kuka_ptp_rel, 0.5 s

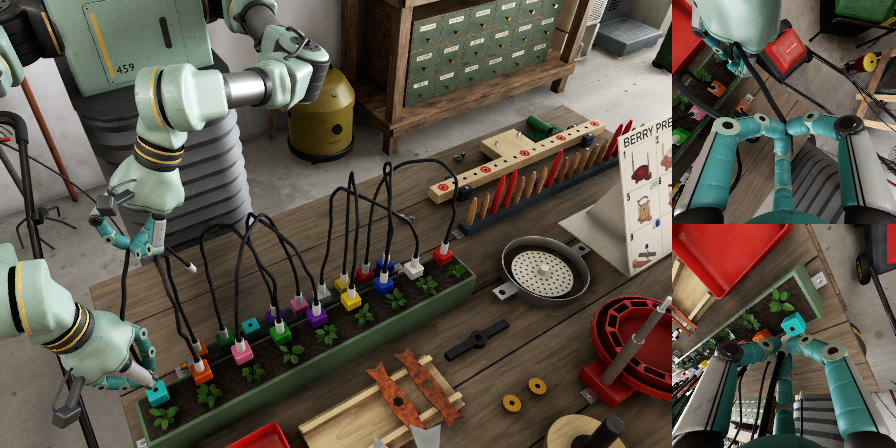R joints 85 27 -89 50 -104 92 -32, 657 -208 149, 3 31 -95, -91 -39 -16, 7, tips 0 -12 144, 9 5 143, -11 7 144. L joints 86 0 -69 70 -121 99 -71, 541 -159 284, 0 -47 -89, -32 -84 44, 2, tips 0 12 132, 5 -4 132, -6 -5 131. Torso joints 367. Base. Camera 1104 -151 802, -62 36 -70, 51 86 0

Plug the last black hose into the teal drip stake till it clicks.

R: GRIP(23.2)
L: GRIP(0.0)
